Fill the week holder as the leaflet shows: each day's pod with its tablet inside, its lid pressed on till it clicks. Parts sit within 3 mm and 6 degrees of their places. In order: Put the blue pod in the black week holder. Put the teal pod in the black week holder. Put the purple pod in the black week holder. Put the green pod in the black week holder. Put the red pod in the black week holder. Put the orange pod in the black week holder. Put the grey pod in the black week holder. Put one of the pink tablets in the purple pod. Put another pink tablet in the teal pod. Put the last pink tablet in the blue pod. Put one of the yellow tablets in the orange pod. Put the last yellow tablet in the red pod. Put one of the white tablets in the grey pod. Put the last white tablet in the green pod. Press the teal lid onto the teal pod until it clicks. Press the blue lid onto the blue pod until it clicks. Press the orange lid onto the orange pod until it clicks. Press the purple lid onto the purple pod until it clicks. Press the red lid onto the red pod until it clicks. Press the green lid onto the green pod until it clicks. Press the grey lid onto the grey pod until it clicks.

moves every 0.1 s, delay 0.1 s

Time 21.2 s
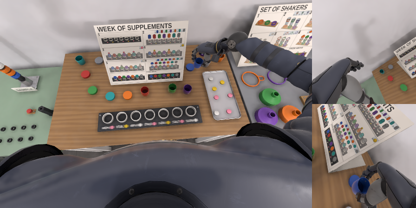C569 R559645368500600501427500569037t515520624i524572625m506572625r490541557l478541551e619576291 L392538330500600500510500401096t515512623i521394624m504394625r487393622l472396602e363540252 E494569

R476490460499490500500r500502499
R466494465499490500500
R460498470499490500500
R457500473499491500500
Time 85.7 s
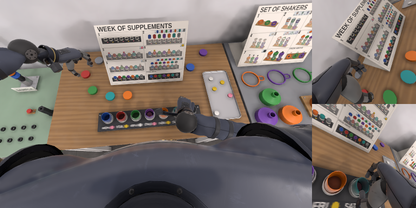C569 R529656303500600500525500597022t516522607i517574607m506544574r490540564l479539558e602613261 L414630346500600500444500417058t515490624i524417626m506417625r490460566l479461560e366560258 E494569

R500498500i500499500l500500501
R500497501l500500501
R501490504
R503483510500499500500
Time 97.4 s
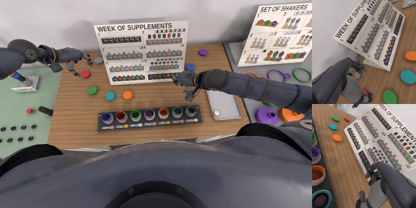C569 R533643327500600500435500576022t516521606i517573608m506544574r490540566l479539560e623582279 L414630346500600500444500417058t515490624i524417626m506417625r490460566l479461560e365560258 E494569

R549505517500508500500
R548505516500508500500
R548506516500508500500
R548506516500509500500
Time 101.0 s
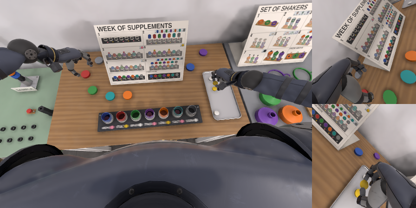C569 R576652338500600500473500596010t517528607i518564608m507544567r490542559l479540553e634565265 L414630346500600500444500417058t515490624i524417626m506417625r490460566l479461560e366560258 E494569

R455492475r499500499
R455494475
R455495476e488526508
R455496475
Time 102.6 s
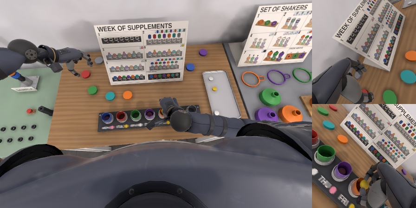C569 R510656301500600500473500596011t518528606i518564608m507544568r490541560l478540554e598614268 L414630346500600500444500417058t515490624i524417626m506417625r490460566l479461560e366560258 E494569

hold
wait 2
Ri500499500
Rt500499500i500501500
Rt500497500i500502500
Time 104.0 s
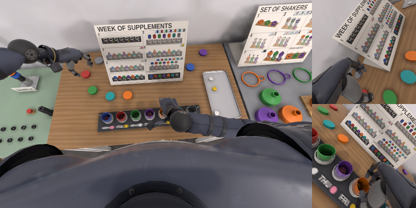C569 R510656301500600500473500596022t516522606i517574608m507544573r490541564l479539559e598614267 L414630346500600500444500417058t515490624i524417626m506417625r490460566l479461560e366560258 E494569

R500499500m500500501
R500498500r500499501
R501496501
R503489502r500499501
R507483503e506494507
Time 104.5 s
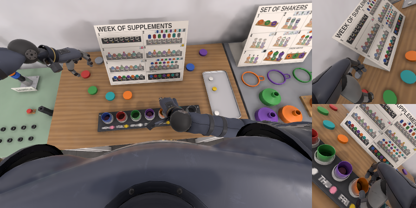C569 R510656301500600500473500596022t516521606i517573608m507544574r490541565l479539559e598614267 L414630346500600500444500417058t515490624i524417626m506417625r490460566l479461560e366560258 E494569

R518484508e517486508
R529487514
R537491519
R542494521
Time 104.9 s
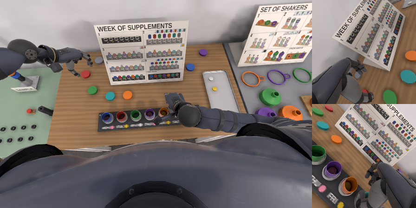C569 R518649305500600500473500596022t516522606i517573608m507544574r490540566l479539559e605608270 L414630346500600500444500417058t515490624i524417626m506417625r490460566l479461560e366560258 E494569

R544497522
R543498521
R543500521
R543501522e526457495
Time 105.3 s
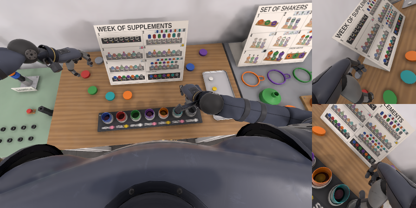C569 R537647314500600500473500596022t516522606i517573608m507544574r490540566l479539559e622591268 L414630346500600500444500417058t515490624i524417626m506417625r490460566l479461560e365560258 E494569

R543503522e521459496
R543504522
R543506521
R543507521
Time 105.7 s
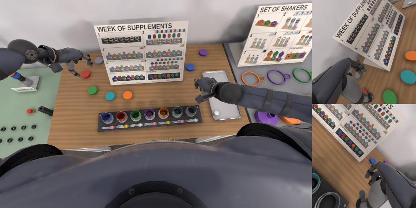C569 R556649324500600500473500596022t516522606i517573608m507544574r490540566l479539559e631574266 L414630346500600500444500417058t515490624i524417626m506417625r490460566l479461560e366560258 E494569

R543509521
R541511521
R536514519
R530517515
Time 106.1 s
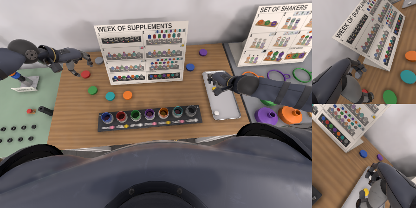C569 R575653334500600500473500596022t516522606i517573608m507544574r490540566l479539559e634565264 L414630346500600500444500417058t515490624i524417626m506417625r490460566l479461560e366560258 E494569

R519519509
R509517504
R503510501
hold
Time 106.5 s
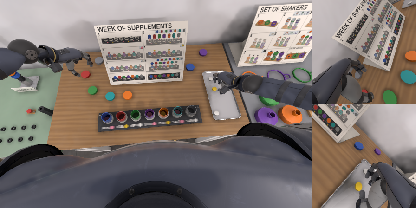C569 R584660338500600500473500596022t516522606i517573608m507544574r490540566l479539559e634567264 L414630346500600500444500417058t515490624i524417626m506417625r490460566l479461560e365560258 E494569

R500500499
hold
R500502500t501504500i500496500
R500509500t501505500i500495500
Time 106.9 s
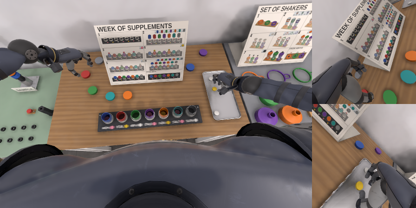C569 R584661338500600500473500596022t516522606i517573608m507544574r490540566l479539559e634567264 L414630346500600500444500417058t515490624i524417626m506417625r490460566l479461560e366560258 E494569

R500517500i501495500
R500517500i500495500
R500514500t500501500i500495500
R499508500t500502500i500495500
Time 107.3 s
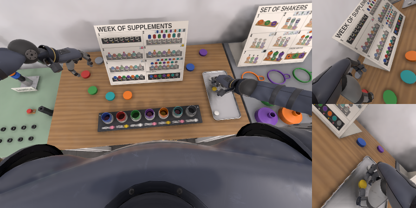C569 R584667338500600500473500596014t517527607i517567608m507544574r490540566l479539559e632571265 L414630346500600500444500417058t515490624i524417626m506417625r490460566l479461560e366560258 E494569

Rt500499500i500499500
Rt500501499i500499499m500500499r500500499l500500499
Rt500502499i500498499m500500497r500500497l500500497
Rt500503499i500497499
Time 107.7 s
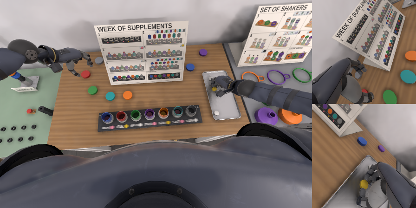C569 R584668339500600500473500596012t517527606i518564607m507544574r490540565l479539559e632573265 L414630346500600500444500417058t515490624i524417626m506417625r490460566l479461560e366560258 E494569

Ri500497500m500500497r500500497l501501497
R500500499m500500497r500500497
R500493499500499500500m500500497l501501498
R498484498500498500500i501496499m500500497r500501498l500501498
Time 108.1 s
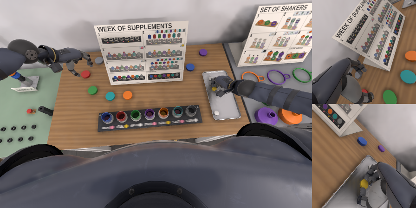C569 R584668338500600500473500596011t517528606i518564608m507544569r490540561l479540555e632573265 L414630346500600500444500417058t515490624i524417626m506417625r490460566l479461560e366560258 E494569

R489476496500497500500
R477475492499496500500m500500497r500501498l500501499
R465477489500496500500
R457480486500496500500
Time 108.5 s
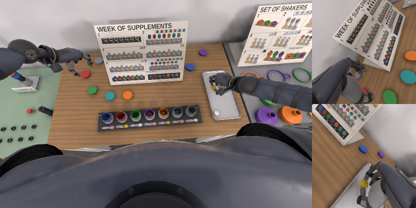C569 R577658336500600500468500595011t517528606i518564608m507544566r490541559l479541553e633568264 L414630346500600500444500417058t515490624i524417626m506417625r490460566l479461560e365560258 E494569

R453484485500495500500
R452487485500495500500e492518510
R452490484500496500500e489522512
R452491484499496500500
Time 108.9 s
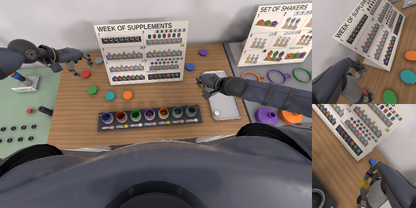C569 R556651329500600500461500592011t517528606i518564608m507544565r490541559l479541553e631573267 L414630346500600500444500417058t515490624i524417626m506417625r490460566l479461560e366559258 E494569

R451492484499495500500
R451493484500495500500
R451495484500496500500
R451496484500496500500
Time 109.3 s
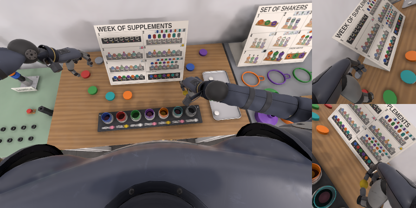C569 R534648322500600500455500589011t517528606i518564608m507544565r490541559l479541553e623586272 L414630346500600500444500417058t515490624i524417626m506417625r490460566l479461560e366560258 E494569

R451496484500496500500
R451496484500496500500e461532515
R451498483500495500500t501501500m500501500r500501499e459529515
R451499484500495500500e456527513
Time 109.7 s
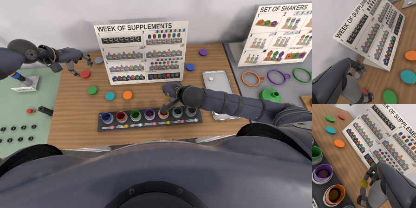C569 R512646315500600500450500586011t517528606i518564608m507544565r490541559l479541553e607602279 L414630346500600500444500417058t515490624i524417626m506417625r490460566l479461560e366560258 E494569

R451499484500496500500e453525510
R450500484500496501500e452521508
R451501484500496501500e452518506
R451502483500496500500e452515504
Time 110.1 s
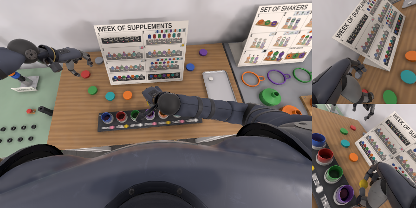C569 R490646307500600500444500583011t518528607i518564608m507545565r490542558l479541553e587613283 L414630346500600500444500417058t515490624i524417626m506417625r490460566l479461560e366560258 E494569

R451503483500496500500e452512502
R452505484500495500500e454509500
R456508485500495500500e459506498
R461509487500496501500e465504497
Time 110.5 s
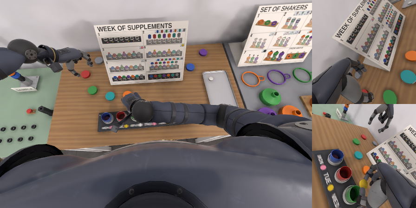C569 R469648300501600500438501579011t518528607i518564608m507545565r490542558l479541553e565619284 L414630346500600500444500417058t515490624i524417626m506417625r490460566l479461560e366560258 E494569

R471513490500497501500e476503496
R480515493500497501500
R490514496
R498511499
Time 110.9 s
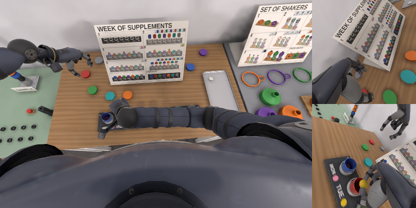C569 R457654296500600500435500576011t518528607i518564608m507545565r490542558l479541553e553620283 L414630346500600500444500417058t515490624i524417626m506417625r490460566l479461560e366560258 E494569

R501506500
hold
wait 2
Ri500498499
Rt500500499i500499500
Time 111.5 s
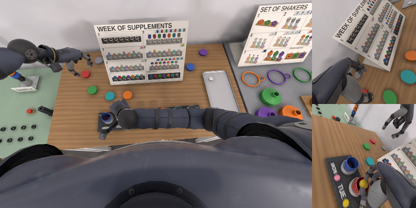C569 R457656296500600500435500576011t518528607i518564608m507545565r490542558l479541553e554620282 L414630346500600500444500417058t515490624i524417626m506417625r490460566l479461560e366560258 E494569

Rt500498500i500501500
Rt500497501i500503500
Rt500496500i500504499
Rt499494500i499507499m500499502r500500502l500499501
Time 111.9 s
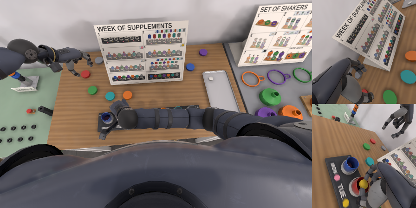C569 R457656296500600500435500576014t518526607i518566608m507545565r490542558l479541553e554620282 L414630346500600500444500417058t515490624i524417626m506417625r490460566l479461560e366560258 E494569

Rt499496500i499505500m500499505r500498503l500500502
Rt499498500m500500506r500497504l500500503
Rm500500506r500498504l500500503
Rr500500502
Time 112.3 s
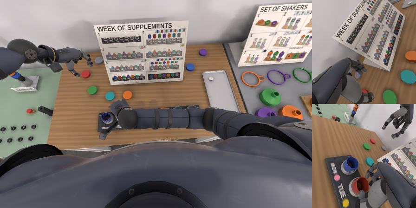C569 R457656296500600500435500576022t517521607i517572607m507544570r491540561l478541555e554620282 L414630346500600500444500417058t515490624i524417626m506417625r490460566l479461560e366560258 E494569

Rr500500502
R500499500m500500501r500500502l500499501
Rr500501502l501498502
R500498500
R502493501
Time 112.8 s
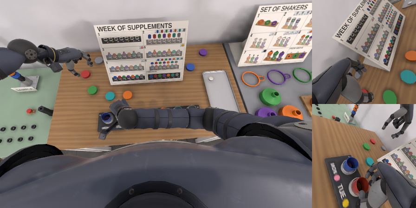C569 R457656296500600500435500576022t517521607i517572608m507544574r491540565l479540558e554620282 L414630346500600500444500417058t515490624i524417626m506417625r490460566l479461560e366560258 E494569

R505484502
R514480507500501499500
R526483513
R537487517500501500500e535493510
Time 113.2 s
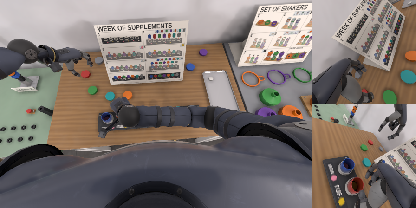C569 R460650298500600500435500576022t517521607i517572608m507544574r491540566l479539559e555620284 L414630346500600500444500417058t515490624i524417626m506417625r490460566l479461560e366560258 E494569

R545490520e544490510
R548492522500501500500e547487507
R548494522e548485503
R547496523500501500500e548482501
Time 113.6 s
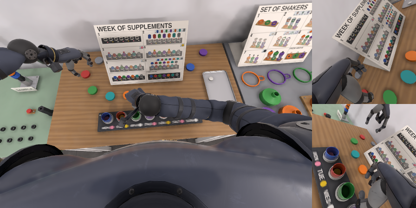C569 R478645306500600500436500577022t517521607i517572608m507544574r491540566l479539559e573616287 L414630346500600500444500417058t515490624i524417626m506417625r490460566l479461560e365560258 E494569

R547498523
R548498522
R548499522500501500500
R548500522
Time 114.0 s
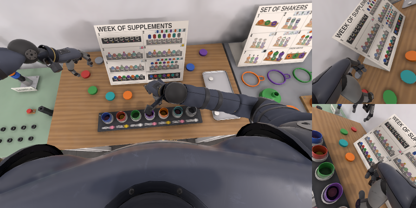C569 R500644316500600500437500578022t517521607i517572608m507544574r491540566l479539559e595607286 L414630346500600500444500417058t515490624i524417626m506417625r490460566l479461560e366560258 E494569

R548501522500501500500
R548502522e537467491
R548503523500501500500e533466491
R548503523
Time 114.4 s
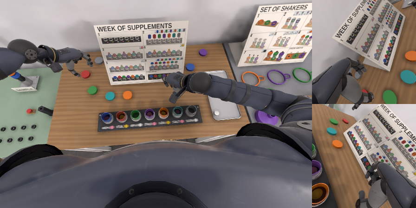C569 R521644326500600500438500578022t517521607i517572608m507544574r491540566l479539559e613593282 L414630346500600500444500417058t515490624i524417626m506417625r490460566l479461560e366560258 E494569

R547503522500501500500
R547504522
R548506522500501500500
R548507523
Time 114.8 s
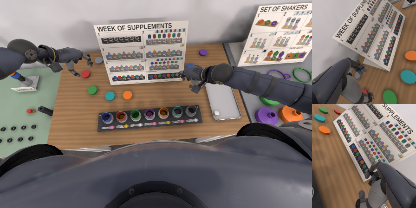C569 R542646336500600500439500579022t517521607i517572608m507544574r491540566l479539559e625580277 L414630346500600500444500417058t515490624i524417626m506417625r490460566l479461560e365560258 E494569

R547508522500501500500
R547509522
R547512522500501500500
R543514520
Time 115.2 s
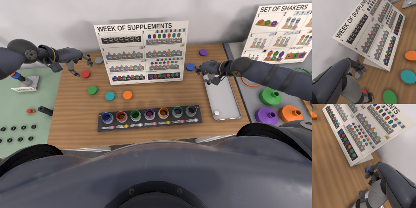C569 R563650346500600500440500580022t517521607i517572608m507544574r491540566l479539559e630571274 L414630346500600500444500417058t515490624i524417626m506417625r490460566l479461560e366560258 E494569

R537517517500501499500
R528519513
R516520507500501500500
R506515502
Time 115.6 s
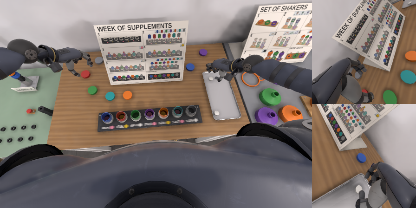C569 R580657354500600500441500581022t517521607i517572608m507544574r491540566l479539559e629571275 L414630346500600500444500417058t515490624i524417626m506417625r490460566l479461560e365560258 E494569

R502507501
hold
hold
R499499499
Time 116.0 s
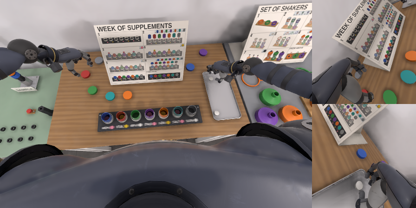C569 R582661355500600500442500581022t517521607i517572608m507544574r491540566l479539559e628573275 L414630346500600500444500417058t515490624i524417626m506417625r490460566l479461560e366560258 E494569

hold
hold
R499509500t500505500i500495500
R499518500
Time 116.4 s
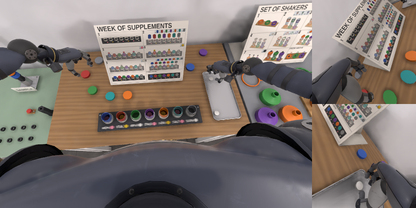C569 R581661355500600500442500581022t517521607i517572608m507544574r491540566l479539559e628573275 L414630346500600500444500417058t515490624i524417626m506417625r490460566l479461560e366560258 E494569

R499519500i500495500
R500514501t500502499i500495500
R500507500t500502499i500495500
Rt500502500i500495501
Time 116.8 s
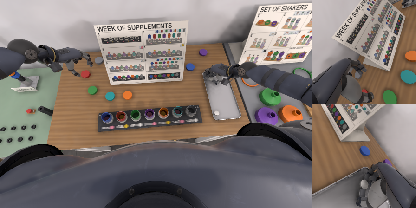C569 R581668355500600500442500581013t517526606i517565607m507544574r491540566l479539559e626577277 L414630346500600500444500417058t515490624i524417626m506417625r490460566l479461560e365560258 E494569

R501502499t500499500i500499500
Rt500502499i500498499m500500498r499500498l500501498
Rm500500497r499500497l500500497
Rt501504499i501497499m500500497
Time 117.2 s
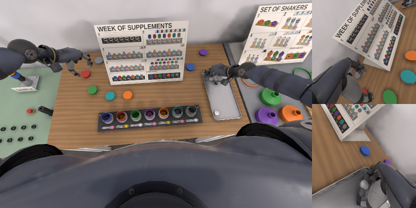C569 R581668355500600500442500581012t517527606i518563607m507544573r490540564l479539558e626577277 L414630346500600500444500417058t515490624i524417626m506417625r490460566l479461560e366560258 E494569

R501500499m500500497r500500497l500500498
R501493499m500500497r500500497l501501498
R499484498i500496499m500500497l501501498
R494476492t499501499m500500497r500501498l500501498
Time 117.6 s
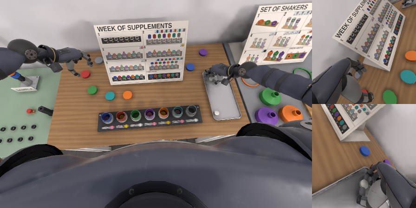C569 R581666355500600500442500581010t518529606i518564608m507544569r490540561l479540555e627576276 L414630346500600500444500417058t515490624i524417626m506417625r490460566l479461560e365560258 E494569

R488474483
R481476473
R476479465m500501499r500501499
R473484461
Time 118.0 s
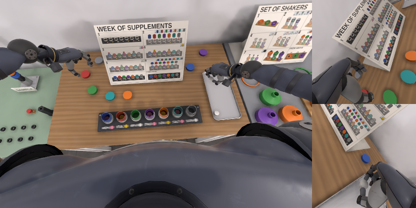C569 R575655346500600500442500581010t517528606i518564608m507544566r490541559l478541553e631570272 L414630346500600500444500417058t515490624i524417626m506417625r490460566l479461560e366560258 E494569

R472488460
R472491460
R472494460
R472496460
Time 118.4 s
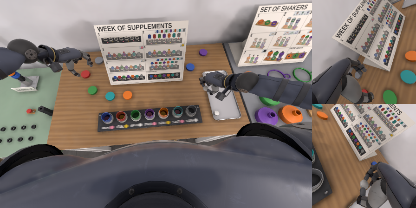C569 R562650328500600500442500581011t517528606i518564608m507545566r490542559l478541553e634566265 L414630346500600500444500417058t515490624i524417626m506417625r490460566l479461560e366560258 E494569

R472498460
R474502462e498510496
R477506467e496514498
R482510475
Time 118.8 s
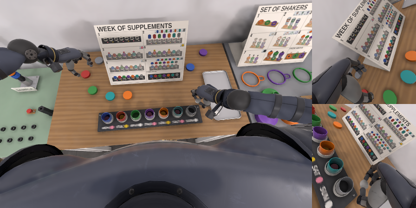C569 R551650311500600500442500581011t517528606i518564608m507545566r490542559l478541553e634569263 L414630346500600500444500417058t515490624i524417626m506417625r490460566l479461560e366560258 E494569

R488513482
R494513491
R498511497
R500506500
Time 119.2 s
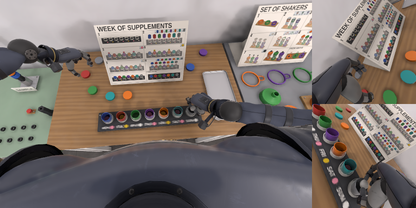C569 R546655305500600500442500581011t517528606i518564608m507545566r490542559l478541553e632575261 L414630346500600500444500417058t515490624i524417626m506417625r490460566l479461560e366560258 E494569

hold
R500500500
hold
Rt500501500i501497499
Ri500499500
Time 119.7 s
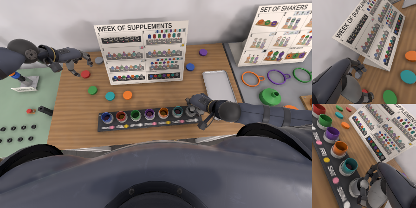C569 R546656304500600500442500581011t517528606i518564608m507545566r490542559l478541553e631577261 L414630346500600500444500417058t515490624i524417626m506417625r490460566l479461560e366560258 E494569

Rt500499500i500501500
Rt500497500i500502500
Rt500496501i500503500
Rt499495501i499504500
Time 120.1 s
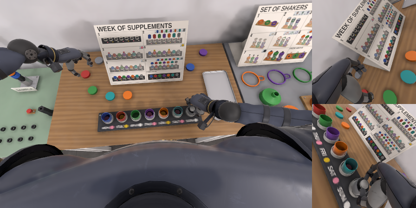C569 R546656304500600500442500581014t517526607i518566608m507545566r490542559l478541553e631577261 L414630346500600500444500417058t515490624i524417626m506417625r490460566l479461560e366560258 E494569

Rt499496499i499506499m500499504r500499503l500499502
Rt499497500i499506500m500499505r500499505l500499504
Rt500499499m500500506
Ri500501500m500500505r500500504l501499504
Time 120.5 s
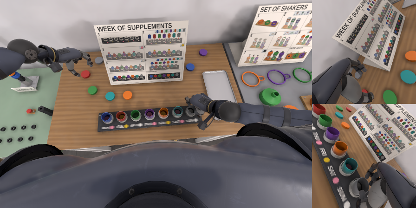C569 R546656304500600500442500581022t516521607i517572608m507544570r490541562l478540556e631577261 L414630346500600500444500417058t515490624i524417626m506417625r490460566l479461560e366560258 E494569

Rr500500502l500500502
R500499500r500500502l500500502
hold
R500498500
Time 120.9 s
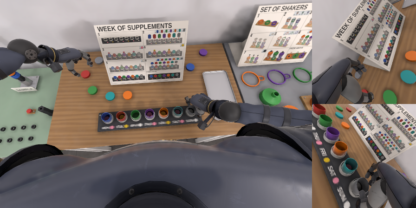C569 R546656304500600500442500581022t517521606i517573608m507544574r490541566l478539559e631576261 L414630346500600500444500417058t515490624i524417626m506417625r490460566l479461560e366560258 E494569

R501497501
R502491505500502500500
R503486512500504500500
R506488525500505500500
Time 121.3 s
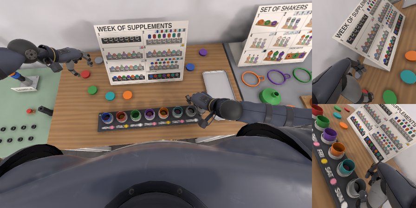C569 R547653306500600500444500583022t517521606i517573608m507544574r490541566l478539560e632575261 L414630346500600500444500417058t515490624i524417626m506417625r490460566l479461560e366560258 E494569

R509493537500506500500
R512496546500507500500
R514497550500507500500
R515497550500507500500
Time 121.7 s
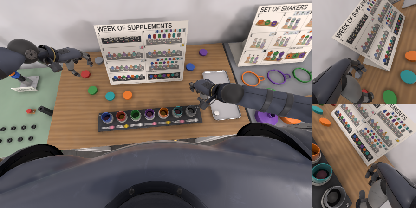C569 R551650323500600500452500588022t517521606i517573608m507544574r490541566l478539560e631575265 L414630346500600500444500417058t515490624i524417626m506417625r490460566l479461560e366560258 E494569

R516497550500507500500
R519498550501507500500
R521499548501507500500
R527500542500507500500
